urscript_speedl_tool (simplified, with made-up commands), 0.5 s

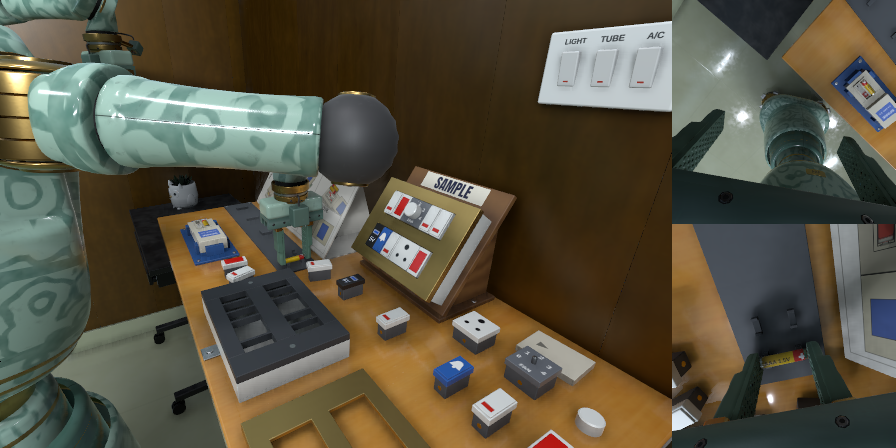R -82 328 634, 1 100 0, 87 -1 50, 44. L -488 72 836, 0 100 0, 87 0 -50, 110. Base. Camera 350, 0 38 92, 100 0 0

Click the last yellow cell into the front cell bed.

right: speedl(in_tool([0.020, -0.013, -0.080, 0.00, 0.00, 0.15]), a=5)
right: rq_move(165)
left: speedl(in_tool([0.000, 0.000, 0.000, 0.00, 0.00, 0.00]), a=5)
left: rq_move(0)
set_base([0.000, 0.000, 0.000])
